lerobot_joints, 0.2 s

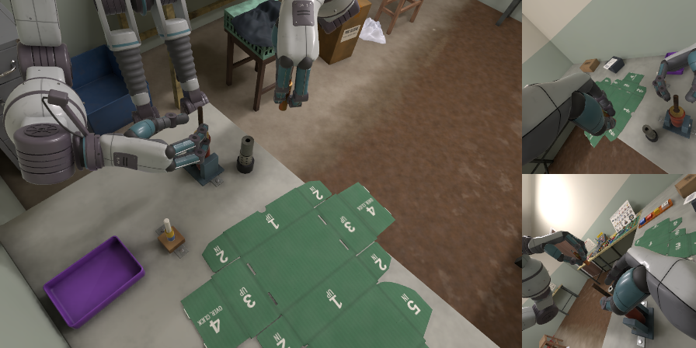R joints 24 13 6 106 89 -83 18, 568 -101 974, -38 90 -22, 92 39 0, 30, tips 22 32 153, 29 82 155, 6 83 154. L joints 56 28 -33 126 35 -98 29, 628 63 1059, 4 -2 -100, -92 39 -5, 3, tips 21 -45 153, 30 -66 154, 5 -70 154. Torso joints 510. Base. Camera 999 -250 1491, -44 35 -83, 49 86 11
{"right_j1.pos": 24.5, "right_j2.pos": 12.9, "right_j3.pos": 6.5, "right_j4.pos": 106.4, "right_j5.pos": 89.2, "right_j6.pos": -83.2, "right_j7.pos": 17.6, "right_grip.pos": 25, "right_thumb_x.pos": 21.8, "right_thumb_y.pos": 32.5, "right_thumb_z.pos": 153.0, "right_index_x.pos": 29.5, "right_index_y.pos": 82.2, "right_index_z.pos": 154.9, "right_middle_x.pos": 5.8, "right_middle_y.pos": 83.0, "right_middle_z.pos": 154.4, "left_j1.pos": 56.4, "left_j2.pos": 28.4, "left_j3.pos": -33.0, "left_j4.pos": 126.1, "left_j5.pos": 35.2, "left_j6.pos": -97.9, "left_j7.pos": 28.9, "left_grip.pos": 3, "left_thumb_x.pos": 21.2, "left_thumb_y.pos": -44.9, "left_thumb_z.pos": 152.7, "left_index_x.pos": 30.1, "left_index_y.pos": -66.4, "left_index_z.pos": 153.9, "left_middle_x.pos": 4.9, "left_middle_y.pos": -70.3, "left_middle_z.pos": 153.9, "t1.pos": 510.4, "forward.pos": 0.0, "left.pos": 0.0, "turn_left.pos": 0.0}

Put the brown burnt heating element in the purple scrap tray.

{"right_j1.pos": 23.4, "right_j2.pos": 13.6, "right_j3.pos": 4.2, "right_j4.pos": 107.5, "right_j5.pos": 89.2, "right_j6.pos": -80.5, "right_j7.pos": 17.8, "right_grip.pos": 19, "right_thumb_x.pos": 21.8, "right_thumb_y.pos": 35.4, "right_thumb_z.pos": 153.0, "right_index_x.pos": 29.5, "right_index_y.pos": 76.1, "right_index_z.pos": 154.9, "right_middle_x.pos": 5.9, "right_middle_y.pos": 77.9, "right_middle_z.pos": 154.5, "left_j1.pos": 56.4, "left_j2.pos": 28.4, "left_j3.pos": -33.0, "left_j4.pos": 126.1, "left_j5.pos": 35.2, "left_j6.pos": -97.9, "left_j7.pos": 28.9, "left_grip.pos": 0, "left_thumb_x.pos": 20.2, "left_thumb_y.pos": -53.9, "left_thumb_z.pos": 149.8, "left_index_x.pos": 29.4, "left_index_y.pos": -63.5, "left_index_z.pos": 153.0, "left_middle_x.pos": 6.2, "left_middle_y.pos": -63.1, "left_middle_z.pos": 150.7, "t1.pos": 510.6, "forward.pos": 0.0, "left.pos": 0.1, "turn_left.pos": 0.0}
